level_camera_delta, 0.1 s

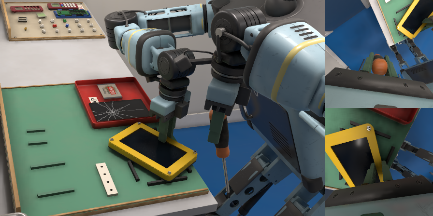R 92 657 954, 1 100 0, 60 -1 80, 18. L 162 459 696, 1 100 1, 33 -1 95, 29. Base. Camera 708, 7 52 85, 99 -13 0

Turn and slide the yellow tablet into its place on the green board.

R506499496500514500482 L500500500500500500471 B500500500
